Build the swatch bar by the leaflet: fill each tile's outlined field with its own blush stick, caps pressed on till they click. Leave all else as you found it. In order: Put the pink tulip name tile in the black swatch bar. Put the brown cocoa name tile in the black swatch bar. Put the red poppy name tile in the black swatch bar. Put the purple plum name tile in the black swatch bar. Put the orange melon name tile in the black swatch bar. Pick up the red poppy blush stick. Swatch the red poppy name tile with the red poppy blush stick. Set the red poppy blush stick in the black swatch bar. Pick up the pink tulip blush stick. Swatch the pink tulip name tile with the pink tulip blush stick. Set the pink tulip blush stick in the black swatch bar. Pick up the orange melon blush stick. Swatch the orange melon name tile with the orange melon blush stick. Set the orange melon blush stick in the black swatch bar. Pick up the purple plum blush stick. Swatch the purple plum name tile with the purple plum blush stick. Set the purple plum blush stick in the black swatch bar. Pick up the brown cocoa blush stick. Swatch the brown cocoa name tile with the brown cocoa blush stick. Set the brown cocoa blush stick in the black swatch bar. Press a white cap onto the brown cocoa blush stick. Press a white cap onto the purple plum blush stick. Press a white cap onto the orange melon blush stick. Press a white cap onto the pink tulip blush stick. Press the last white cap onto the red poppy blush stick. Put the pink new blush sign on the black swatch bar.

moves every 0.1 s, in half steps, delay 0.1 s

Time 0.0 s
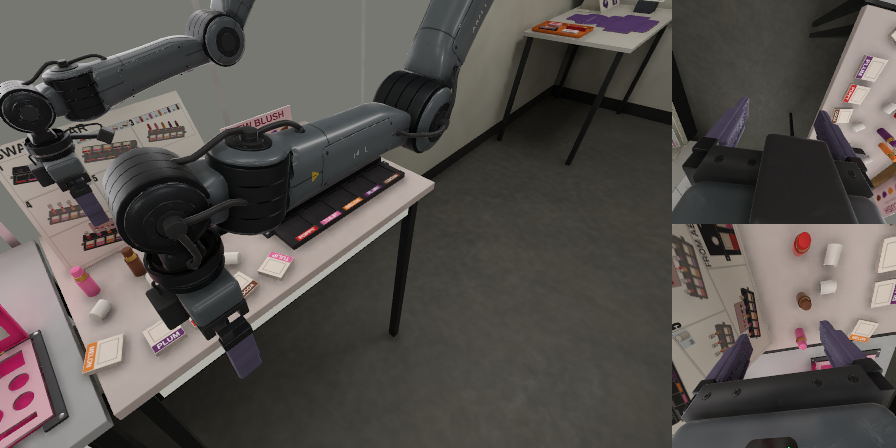C542 R373608384500600500569500427094e436547449 L463597304500600500431500573094e526555368

hold
B500504500
B500514500
B500528500
B501540500
B501550500
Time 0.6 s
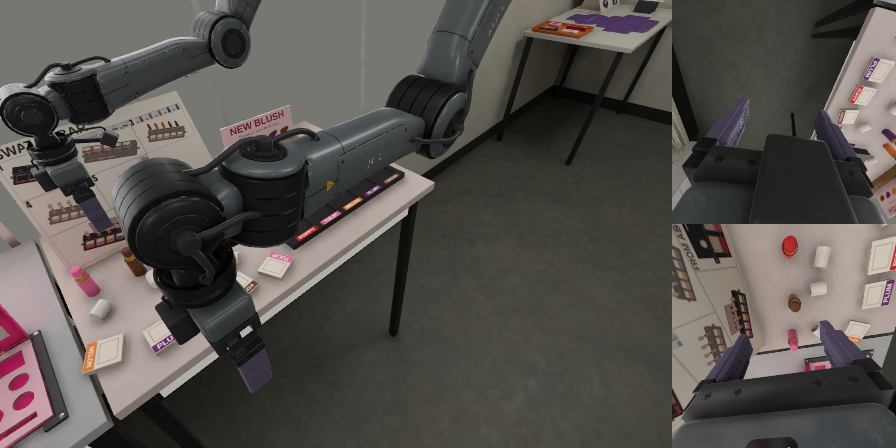C542 R383608374500600500569500427094e444547440 L473597294500600500431500573094e534555359

B501557500
B501559501
B501558501
B500554500
B500547500
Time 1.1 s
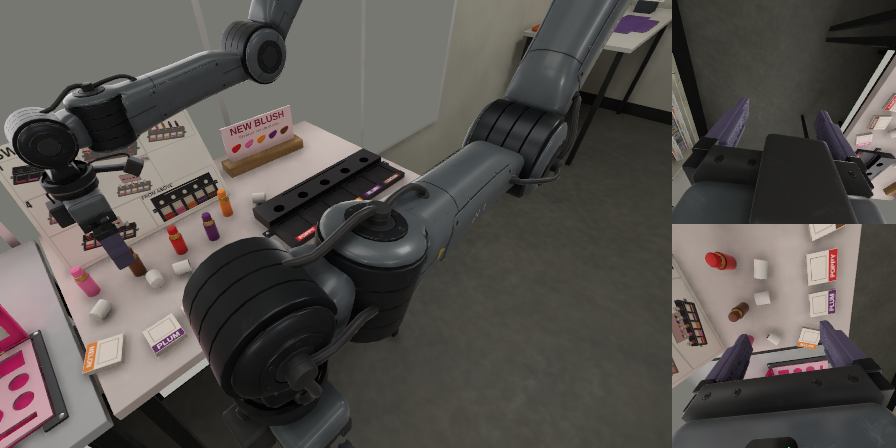C542 R403608352500600500569500427094e465547417 L493597272500600500431500573094e555555336

B501537500
B501524500
B500510500
hold
hold
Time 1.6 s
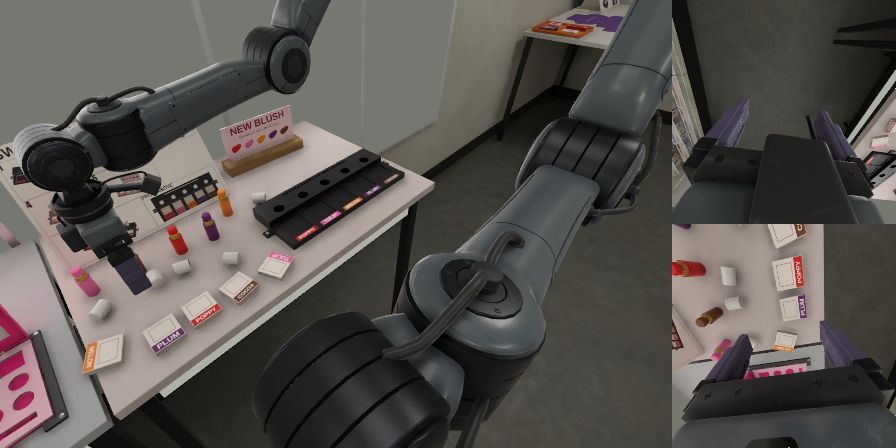C542 R410608343500600500569500427094e473547408 L500597264500600500431500573094e563555327

hold
hold
hold
hold
hold
L500498496498504501500
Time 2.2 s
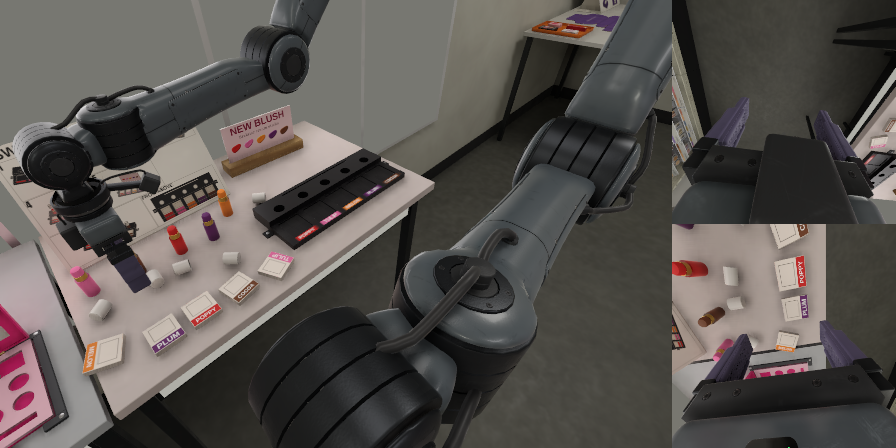C542 R410608344500600500569500427094e473547408 L500597264500600500431500573094e563555328

L498496489494510502500
L498492482487518501500
L498490475482526502500
L494486468478536502500
L491482463472546504500
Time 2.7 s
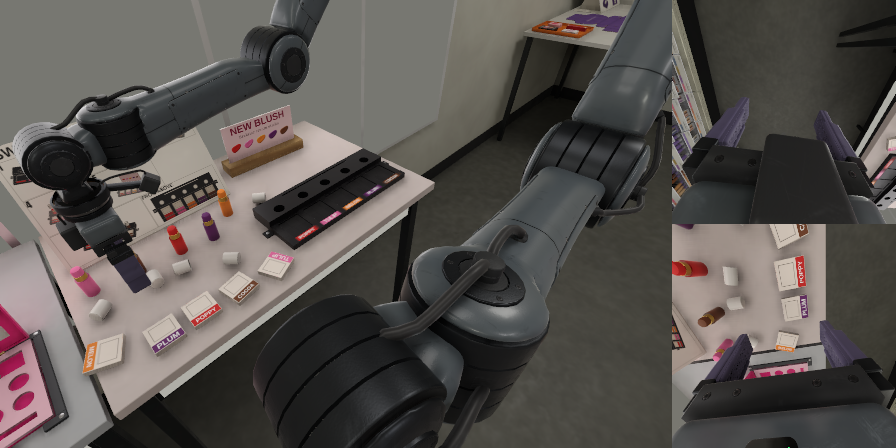C542 R410608344500600500569500427094e473547408 L500595259497599489445508583094e567555325

L489478464468554502500
L488474467463562498500
L487474468458570494500e555506479
L490478473459572491500
L498486482461566487500
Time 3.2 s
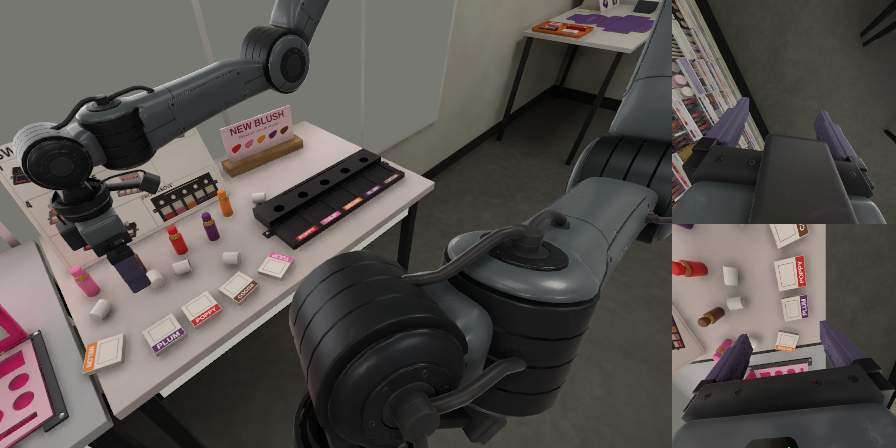C542 R410608344500600500569500427094e473547408 L496588249482589458506543590094e580556319

L509492485464560485500
L522502486468554483500e575488469
L532512487469548482500e579484468
L540520489474544481500
L547524491475542480500
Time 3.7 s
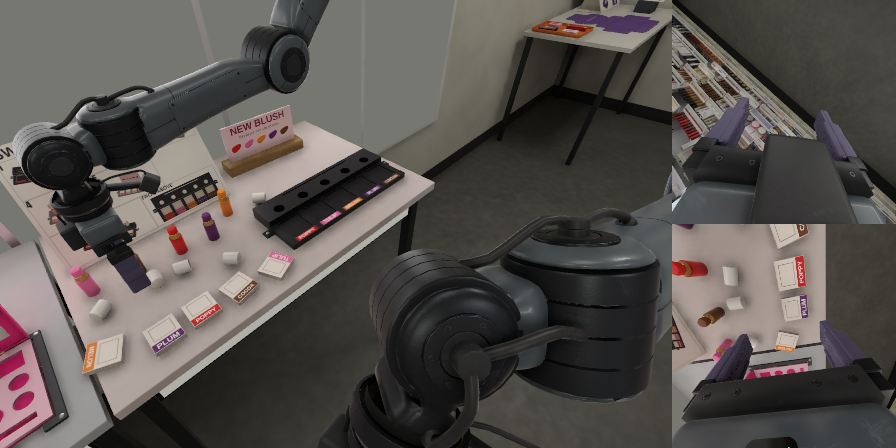C542 R410608344500600500569500427094e473547408 L501589246472578444551561560094e601552309

L554528499476542477500
L563536505479544475500
L570542512484546475500e583446473
L578546521487548473500e581438474
L587550528491548470500e578432477
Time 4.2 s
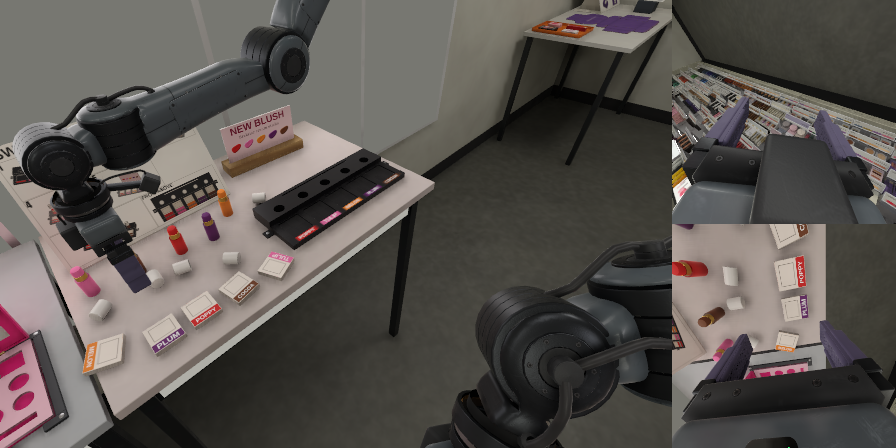C542 R410608343500600500569500427094e473547408 L521600247464574444585551513094e625538300

L598552535494546468500e573428480
L607550538497546469500e567422483
L616548544501546468500e561418487
L625542546504542469500e556414491
L631536549508540471500e548412493
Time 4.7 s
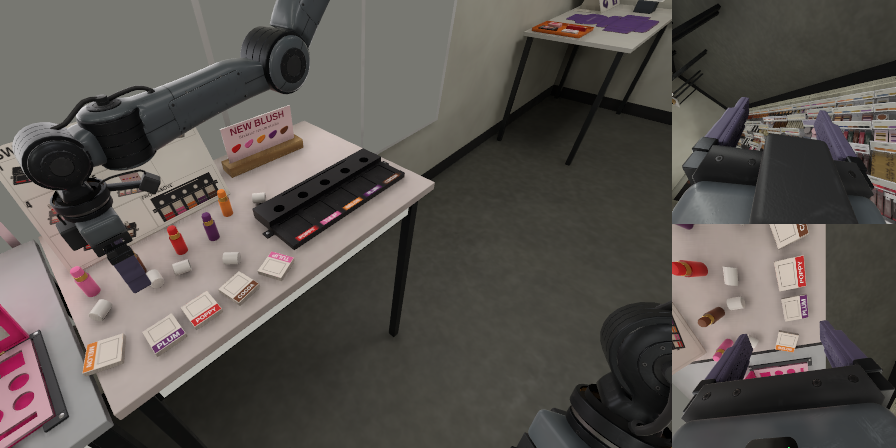C542 R410608343500600500569500427094e473547408 L548612257465583456593526475094e643516296

L635530551511536472500e542410495
L638520552512534474500
L635510551513530475500
L633502552513528475500
L626494552514524477500
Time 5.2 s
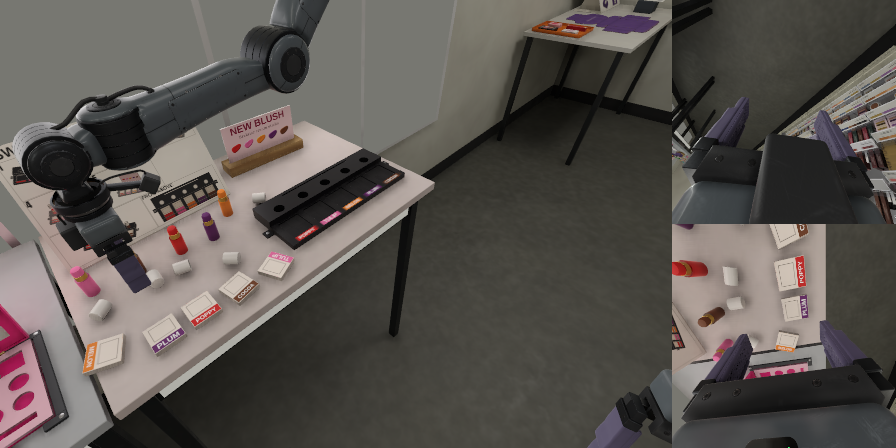C542 R410608343500600500569500427094e473547408 L590617273478595476583505445094e652491296

L621486548516520480500
L612480545515518483500
L602478541514516484500e503440508
L591476539514514484500e506450513
L578474533513510487500e502452511
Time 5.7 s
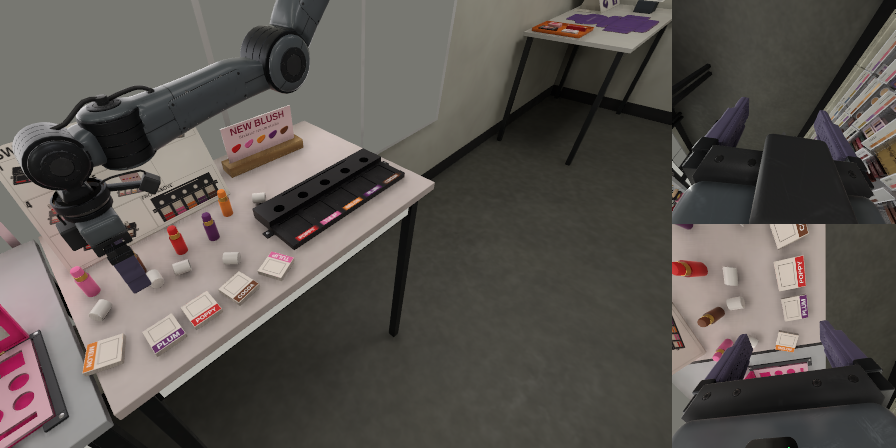C542 R410608343500600500569500427094e473547408 L618613284491599491574501433094e654472298

L567476531510508489500
L557478525508506490500
L543482520507506493500
L530486514505504497500
L517492508503502498500
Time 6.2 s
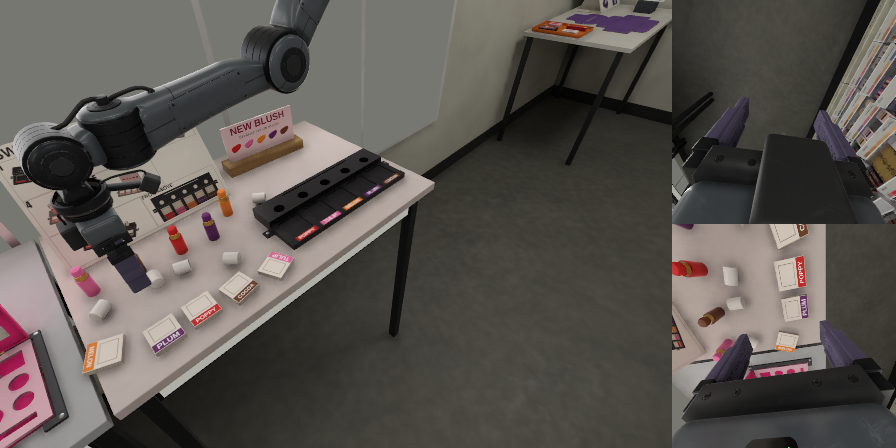C542 R410608343500600500569500427094e473547408 L634607291499600499569500427094e653463299

L508496505
hold
hold
hold
R497498499500498500500
R492492498500492504500
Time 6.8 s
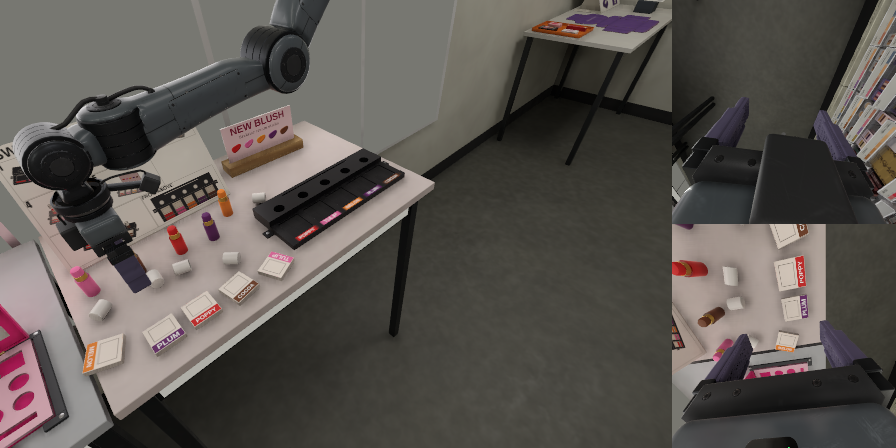C542 R410608343500600500569500428094e473547408 L636606291500600500568500427094e652462299

R481480496498480511500
R471466495496466517500
R461454491500454522500
R458442486501440528500
R459428484505426535500
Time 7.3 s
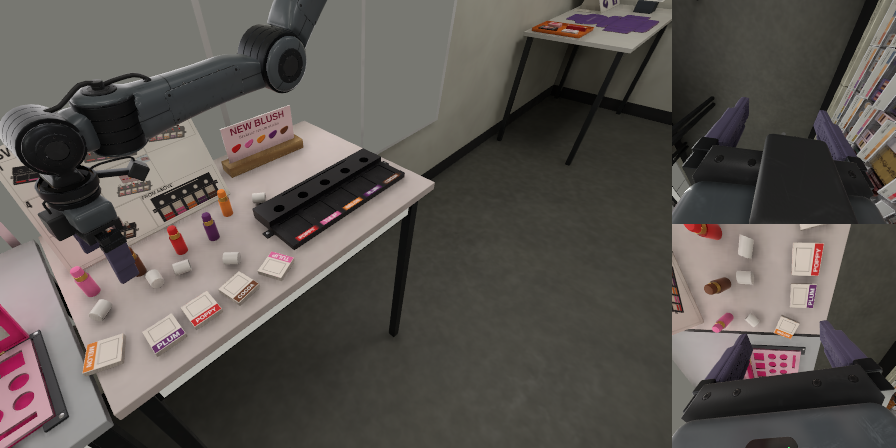C542 R403599342485599497587511452094e470547412 L636606291500600500568500427094e652462299

R467418481511414540500 L500500500
R478412476516402544500
R491404468522394553500
R506402454522396560500
R522412441518404557500
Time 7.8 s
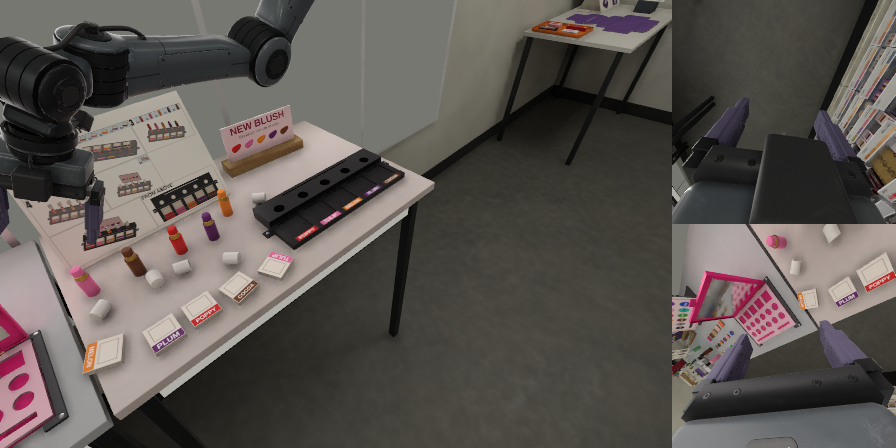C542 R397572333448583479568555549094e460545424 L636606291500600500568500427094e652462299

R542434440519410552500
R564460452524410549500
R584492472531408544500e451462546
R597524500538410537500e451458550
R601554528544412531500e457456551
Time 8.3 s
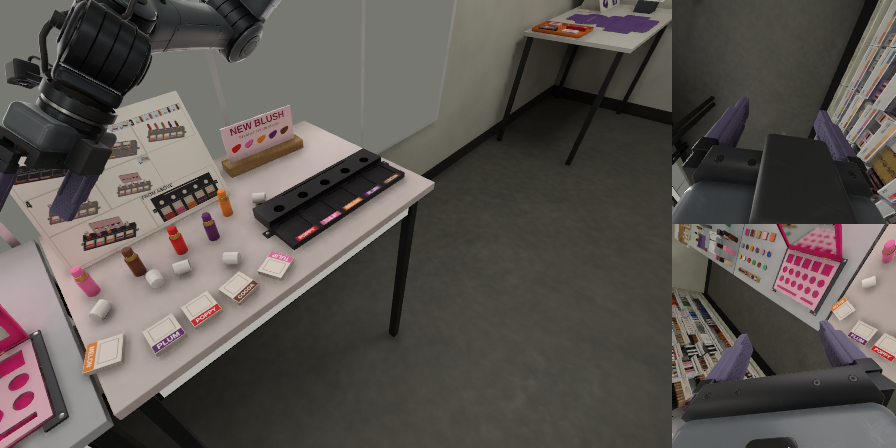C542 R414563323445568452486549586094e446535436 L636606291500600500568500427094e652462299

R602578559547414525500e460456556
R597594592550420515500e465456556
R589600621551426510500e471458559
R581598638553432504500e475458554
R573590655551440498500e481460552
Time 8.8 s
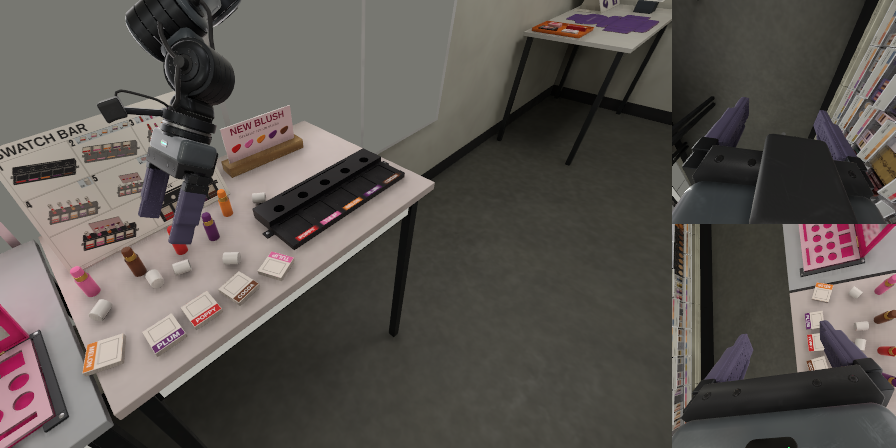C542 R441587346471584454419504558094e437523453 L636606291500600500568500427094e652462299

R564574659548448493500e485462550
R555560657546456490500e489466543
R549546647540464489500e492470536
R541532631535470487500e494474532
R532520610529476489500e497480525
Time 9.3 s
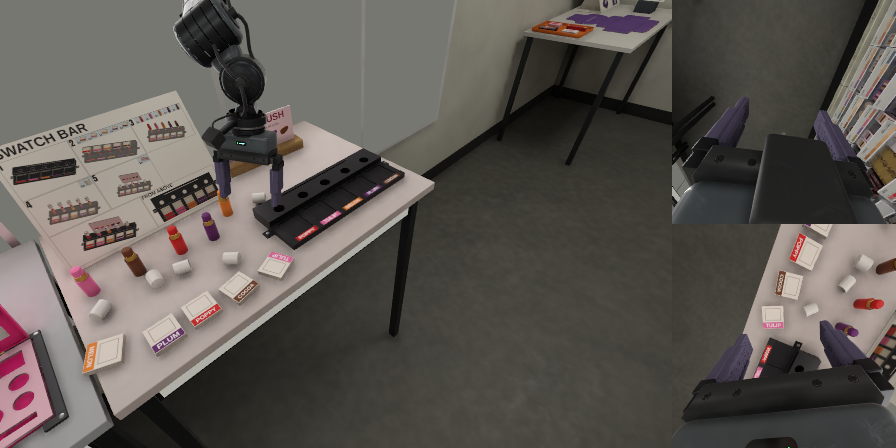C542 R458605389492599485401495515094e435515465 L636606291500600500568500427094e652462299

R525512584522484490500e499486517
R518508557516490492500e499492510
R508502528e499492506
R503500508e500496500
R500500500502500499500e501502497
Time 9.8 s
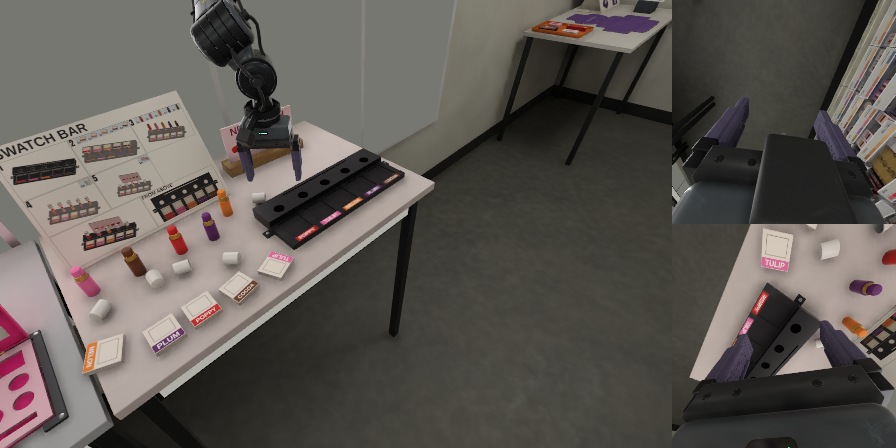C542 R464607406500600499400500503094e435512469 L636606291500600500568500427094e652462299

hold
hold
hold
B500499496
B500499490
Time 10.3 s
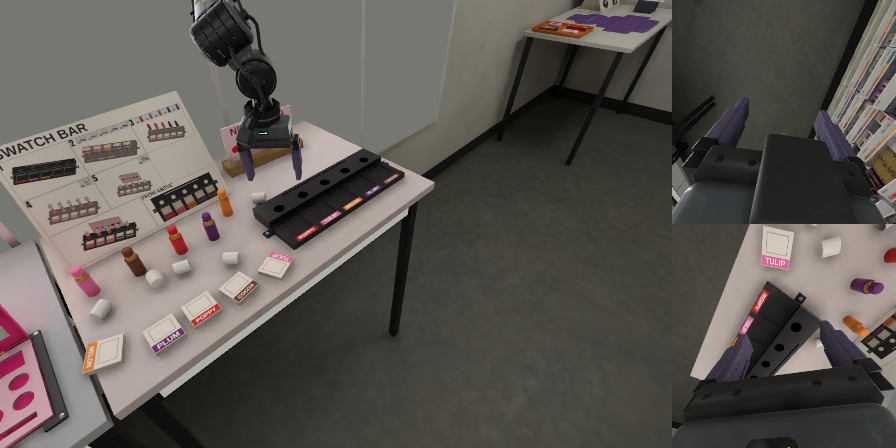C542 R464607406500600500400500503094e435512469 L636606291500600500568500427094e652462299

B501500483
B501500477
B501499470
B501499464
B502499458
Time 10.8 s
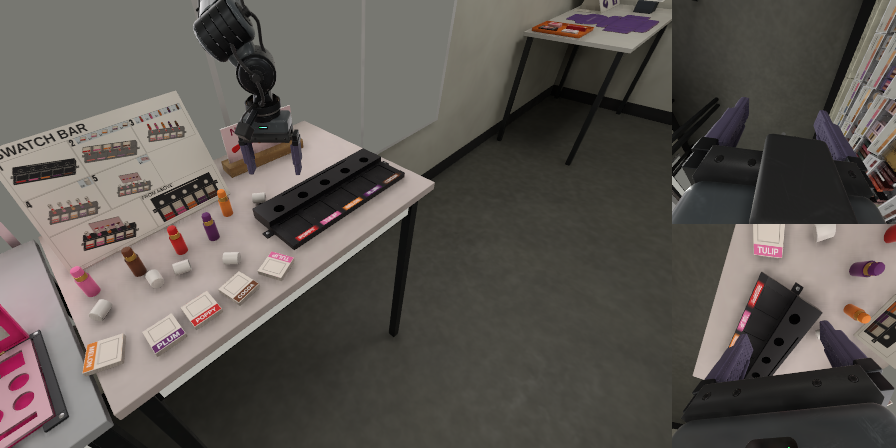C542 R463607415500600500401500512094e441512482 L624606285500600500562500421094e639462290

B502499453
B502499448
B502499443
B502499438
B502499434
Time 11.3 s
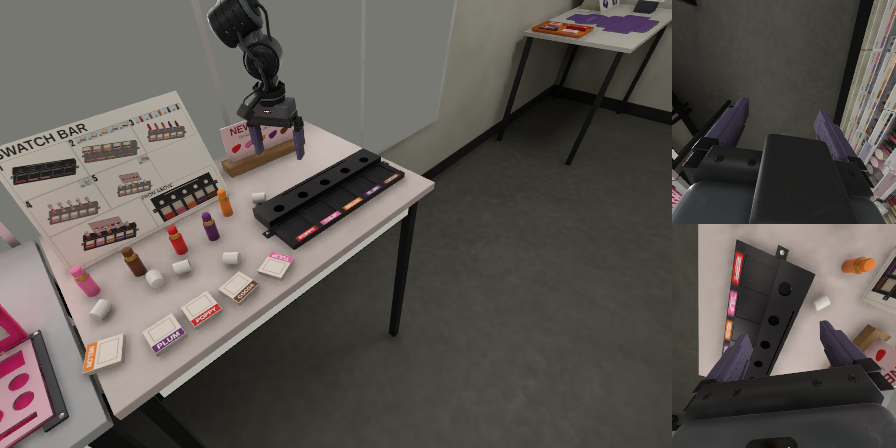C542 R464607435500600500405500531094e457512505 L597606275500600500545500411094e611462276

B503499430
B503499427
B503498424
B503498422
B503498420
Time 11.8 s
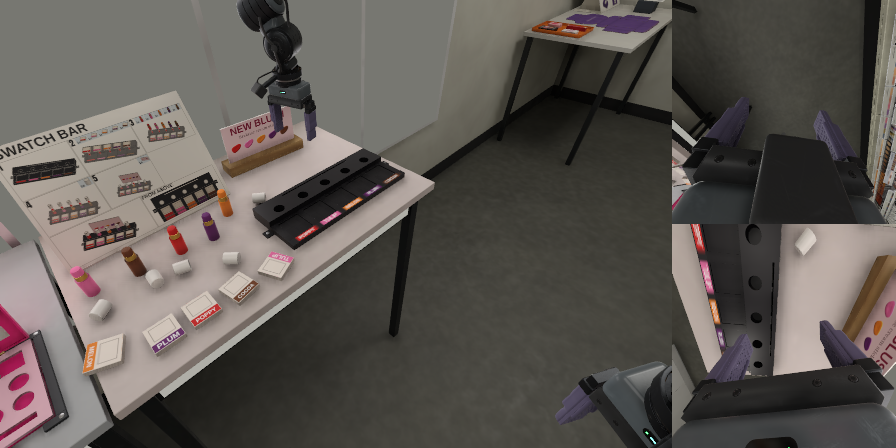C542 R473607461500600500418500557094e486512531 L555606270500600500518500402094e568462268

B503499419
B503499418
B503498418
B503498419
B503498420
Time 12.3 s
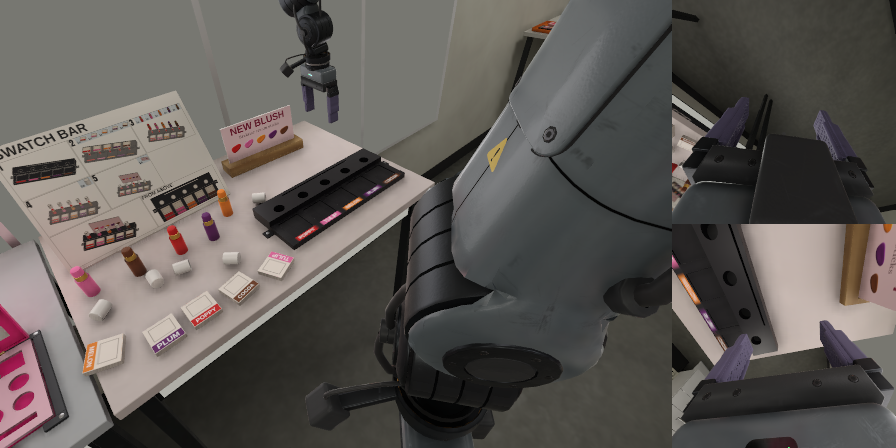C542 R493607488500600500442500582094e526512549 L505606281500600500483500401094e521462273

B503498421
B503499423
B502499426
B502498429
B503498432
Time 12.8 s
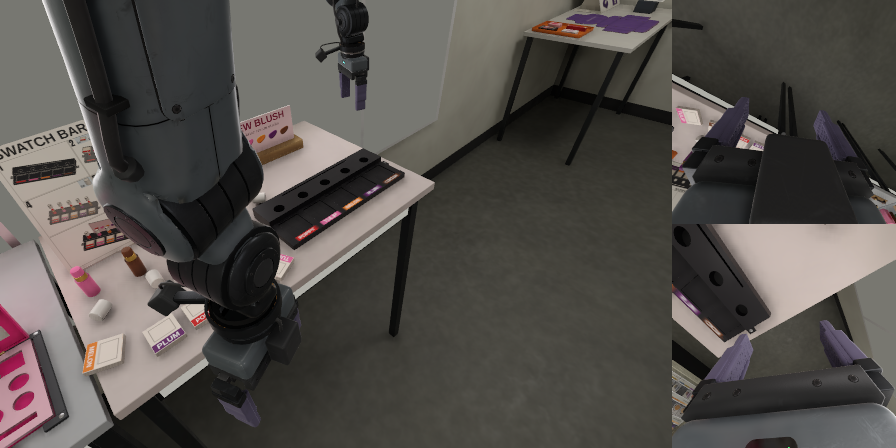C542 R515607503500600500466500594094e566512553 L470606301500600500457500410094e480462291

B503499436
B502499440
B502499446
B502499451
B501499456
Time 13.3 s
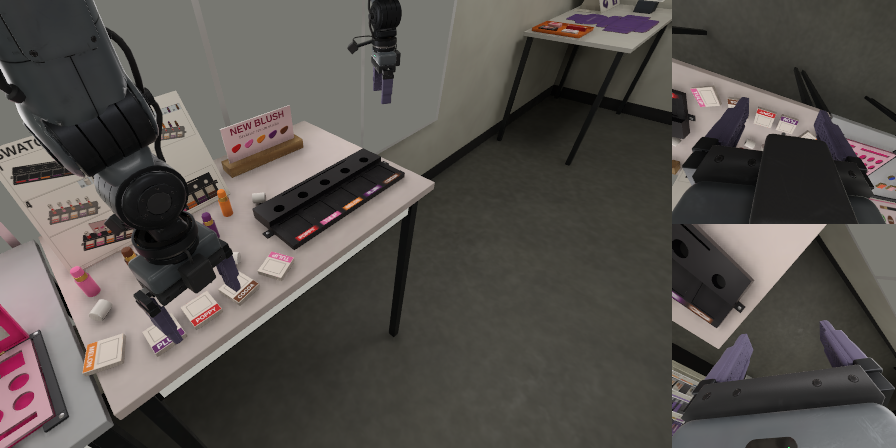C542 R536607512500600500489500599094e596512548 L446606325500600500437500422094e453462312

B501499462
B501500468
B501500474
B501500480
B501500487
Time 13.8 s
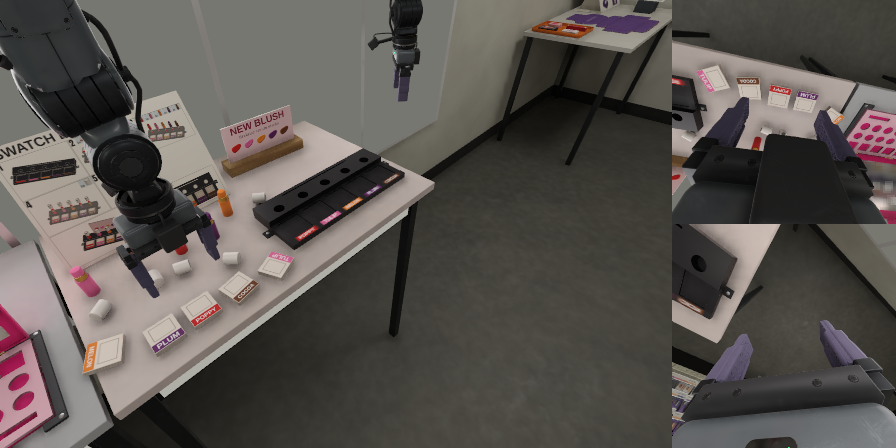C542 R548607514500600500502500600094e611512543 L434606341500600500428500431094e442462325

B500500494
hold
hold
hold
hold
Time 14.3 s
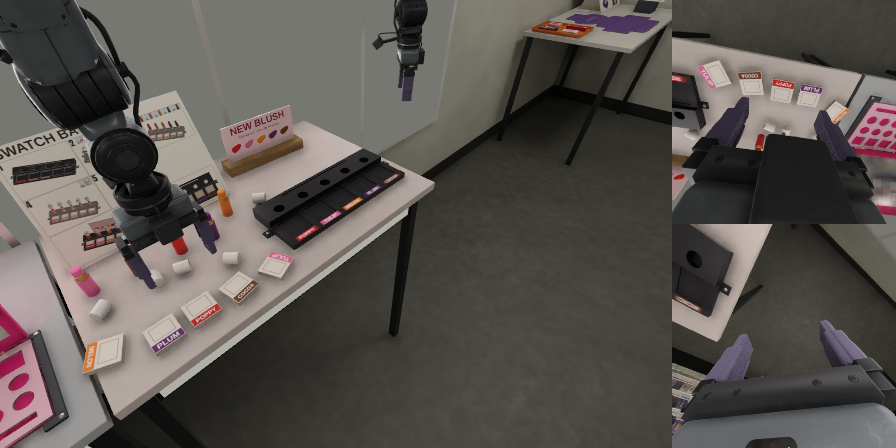C542 R550607514500600500504500600094e612512542 L433606343500600500426500432094e441462326

hold
L509504506500486500477
L517510515500472500500
L527516523500456500500
L534518528500440500500
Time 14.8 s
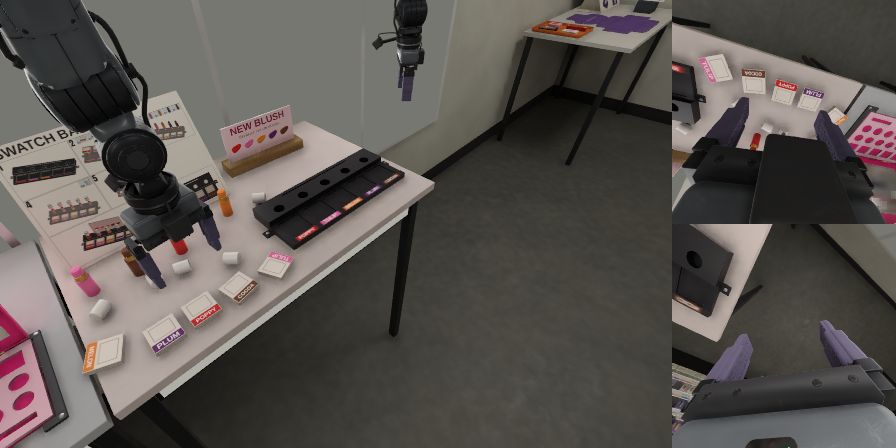C542 R550607514500600500504500600094e612512542 L437608346500600500442500418083e441465326

L540520534500434500500
L541522535500430500500
L543524537500430500500
L541524535500430500500
L541522535500428500500
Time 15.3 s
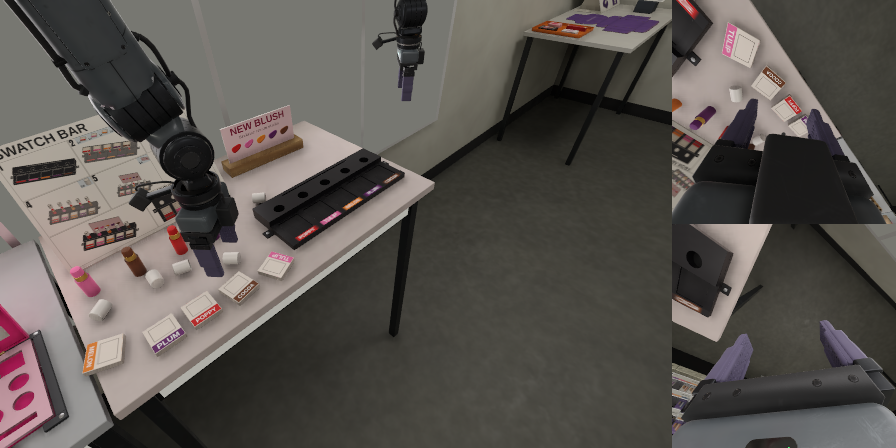C542 R550607514500600500504500600094e612512542 L449614355500600500506500400071e440475324

L543522534500428500500
L544522536499430498500
L541522535499430498500
L540522536500428500500
L543524534500430500500
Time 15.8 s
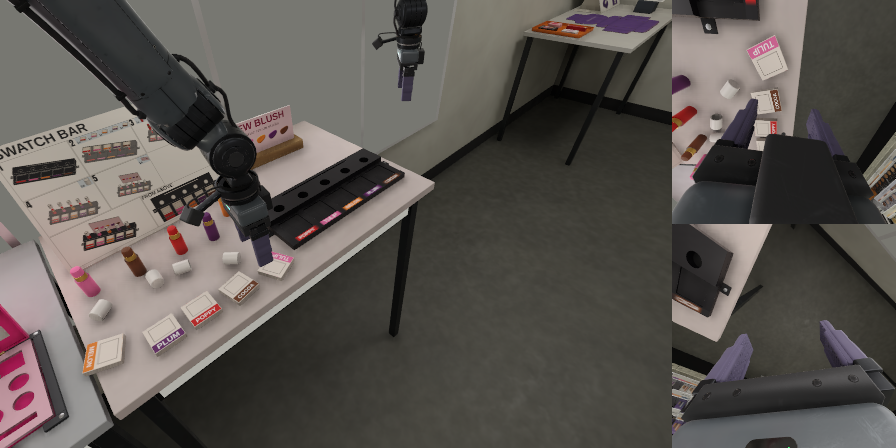C542 R550607514500600500504500600094e612512542 L460620365500600500568500427071e439488325

L541532531500434500500
L535538530500440500500
L522542519500462500500
L508542509500484500500
L501526502
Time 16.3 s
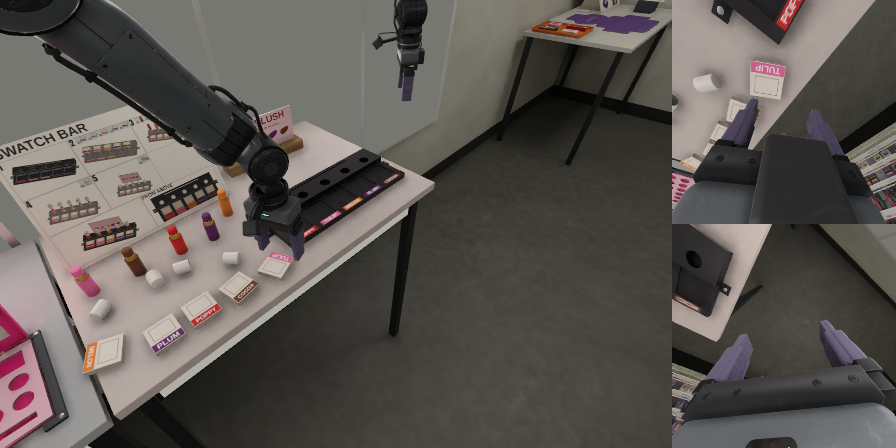C542 R550607514500600500504500600094e612512542 L468631371500600500593500463071e440503326

L500508500
hold
hold
L486514511
L473530524500498500500
L469534529
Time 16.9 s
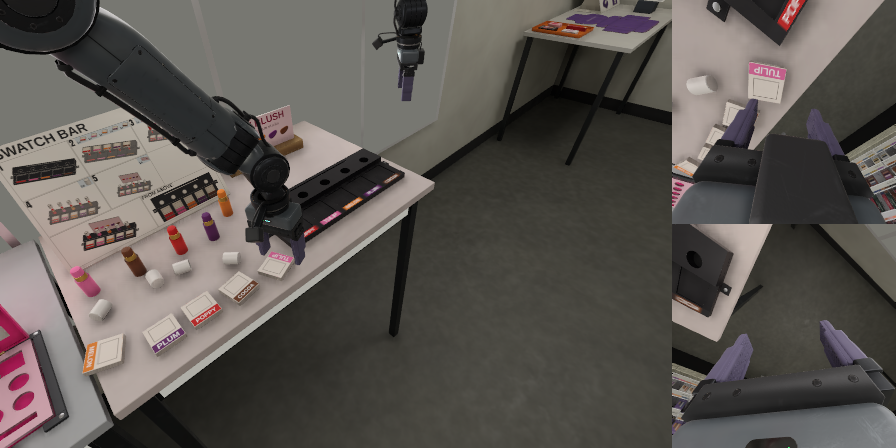C542 R550607514500600500504500600094e612512542 L465635374500600500593500464071e440508328

L473528524
L484516515
hold
L500500500
hold
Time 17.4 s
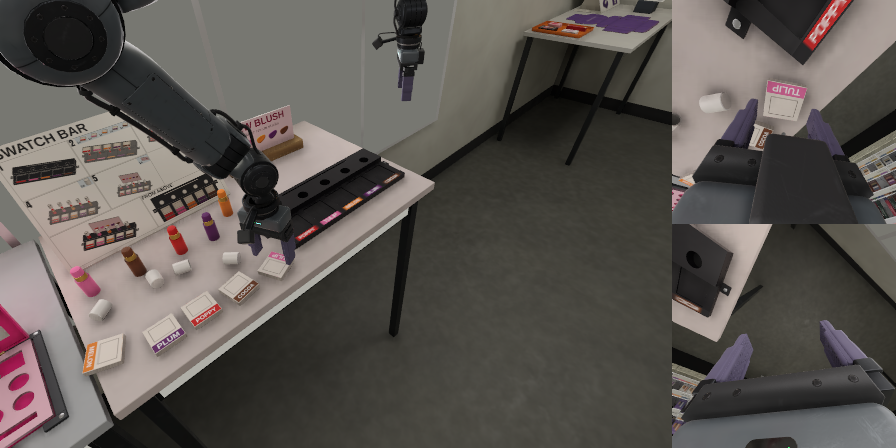C542 R550607514500600500504500600094e612512542 L462639378500600500593500464071e440512330

L500502500
L500518500
L499534498
L499538498
L500534500500502500500
L500520500
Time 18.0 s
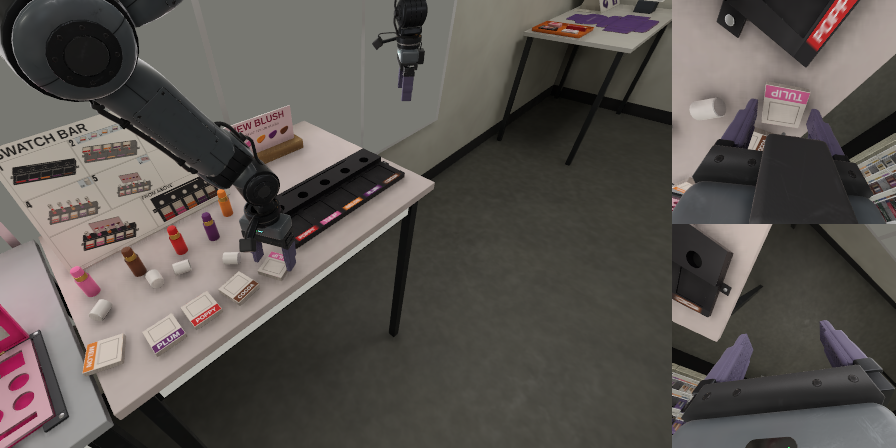C542 R550607514500600500504500600094e612512542 L461646377500600500593500464071e442518332

L500506500
hold
L500500500500500500460
L500500500500500500460
L500500500500500500460
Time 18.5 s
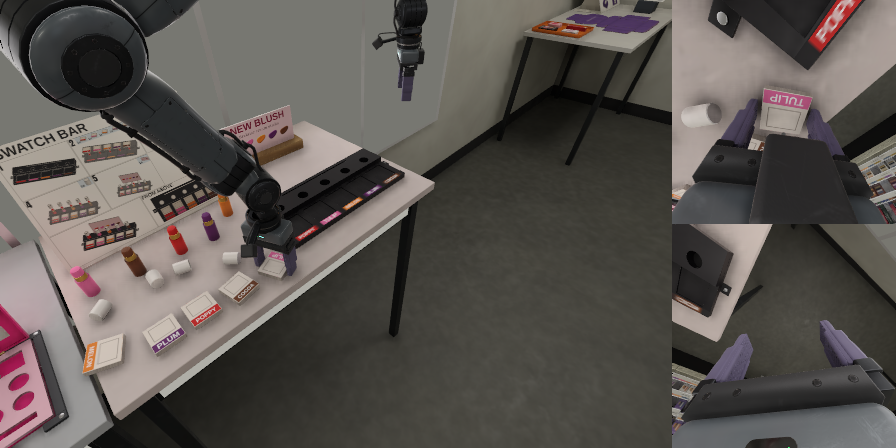C542 R550607514500600500504500600094e612512542 L461648377500600500593500463071e442518332

L500500500500500500460
L500500500500500500490
L500500500500500500490
L500500500500500500490
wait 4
L501476502500502500500
L503454508500510500500
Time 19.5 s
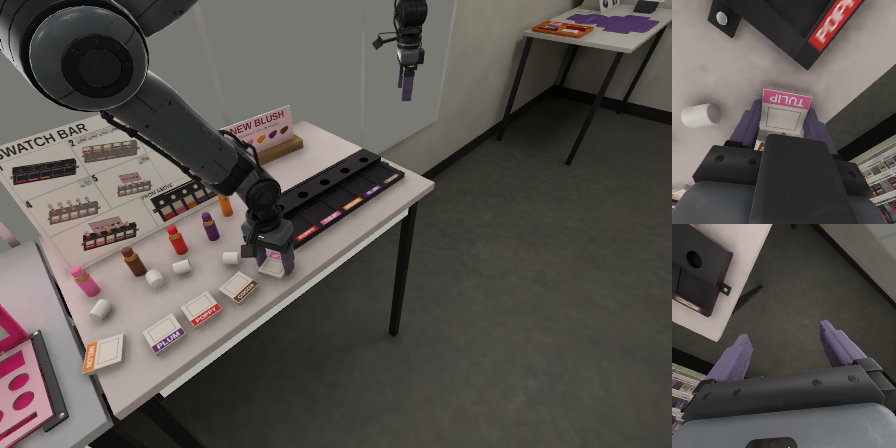C542 R550607514500600500504500600094e612512542 L462646378500600500593500463059e442517331

L510454527500534500500
L522468545500556500500
L529480557500568500500e492522524
L529490557500572500500e493532533
L528494558500572500500e494536535
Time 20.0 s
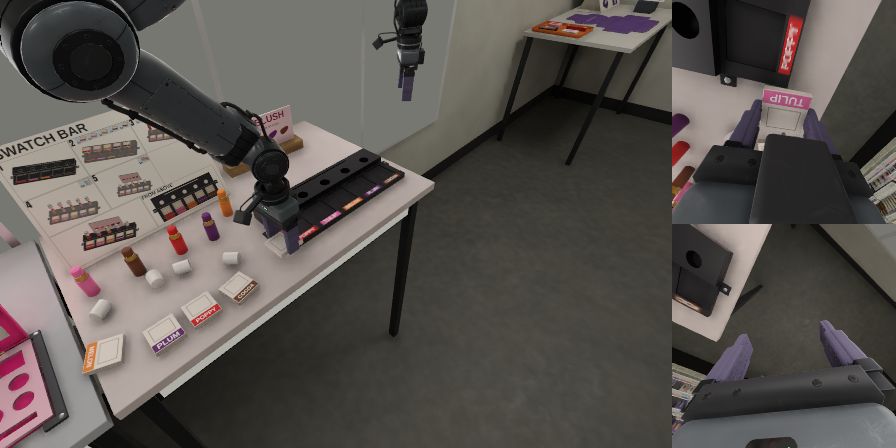C542 R550607514500600500504500600094e613512542 L467638390500600500562500421059e440519336

L529494557500572500500
L528492558500574500500
L528492558500574500500
L528494558500572500500
L529494557500572500500
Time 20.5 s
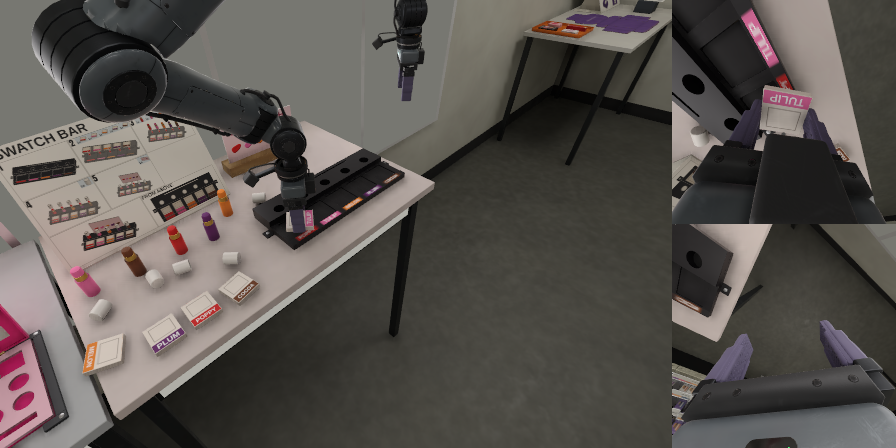C542 R550607514500600500504500600094e612512542 L476636406500600500495500400059e439529348

L528492558500572500500
L528494558500572500500
L528502555500568500500
L525510550500562500500
L516526532500542500500
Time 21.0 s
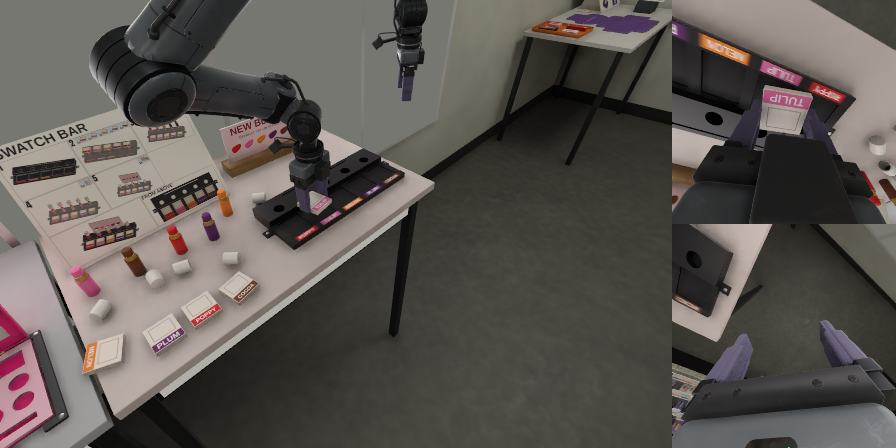C542 R550607514500600500504500600094e612512542 L484636421500600500433500426059e439539365

L506538513500518500500
L503526501
L500508500
hold
L500500500500500500500
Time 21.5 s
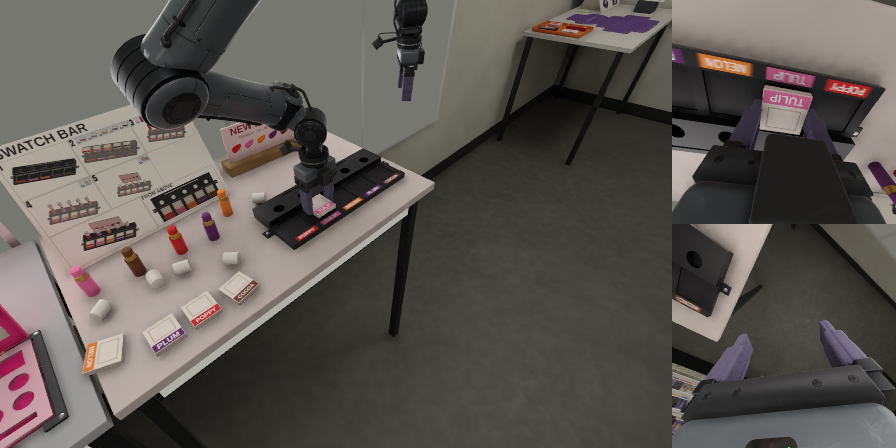C542 R550607514500600500504500600094e612512542 L484642423500600500427500431059e441541367

hold
L502504499
L502510499
L500514500
L500516500
L500510500
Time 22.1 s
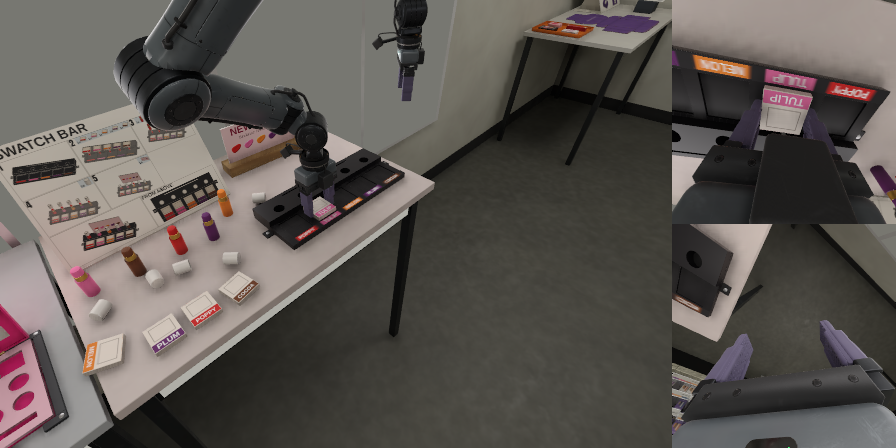C542 R550607514500600500504500600094e613512542 L484645423500600500427500431059e441542368

hold
hold
L500502500500500500511
hold
hold
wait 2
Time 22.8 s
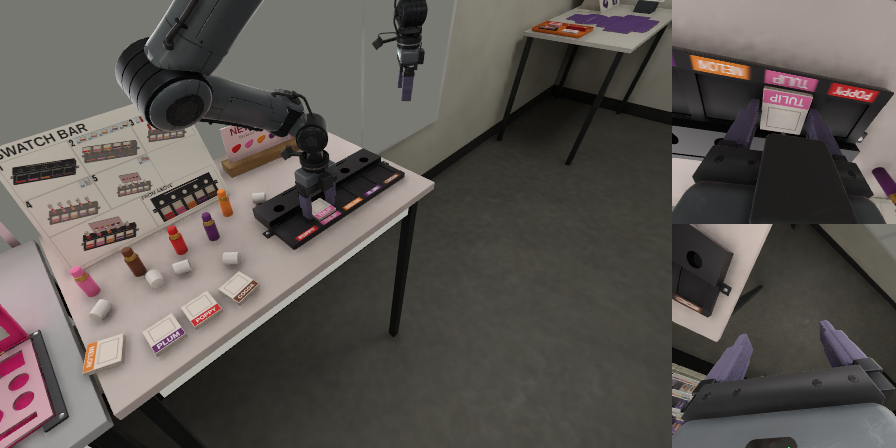C542 R550607514500600500504500600094e613512542 L485645423500600500427500431070e442542368

hold
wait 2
L498482497e490490504
L494460490e484480494
L477452467500498500500
L460456440500494500500
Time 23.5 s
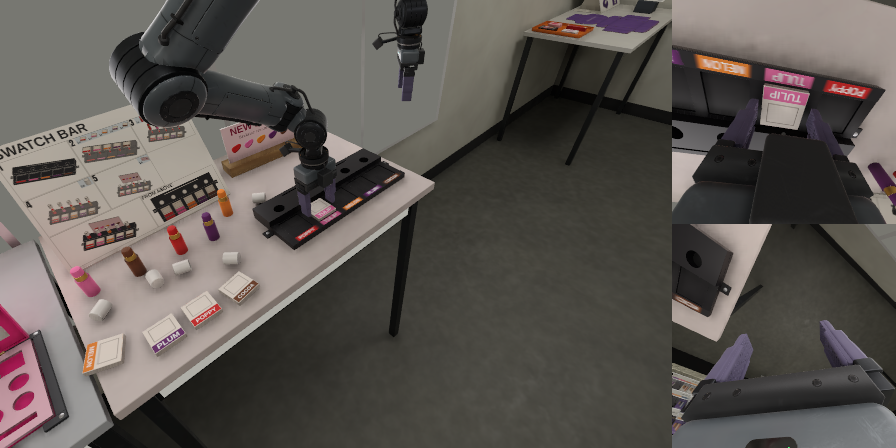C542 R550607514500600500504500600094e613512542 L482638420500600500428500431070e438537364

L444472417500492500500
L438488407499492498500
L439494404499490498500
L437496405500490500500
L437496405501492502500
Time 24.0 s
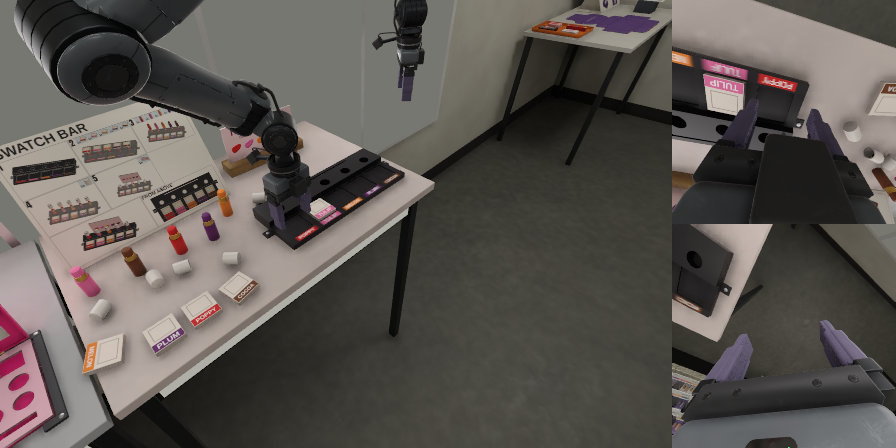C542 R550607514500600500504500600094e613512542 L467634397500600499433500425070e435517341

L437494405501492502500
L435494406500490500500
L435496406500490500500
L441506412500492500500
L450518422500494500500
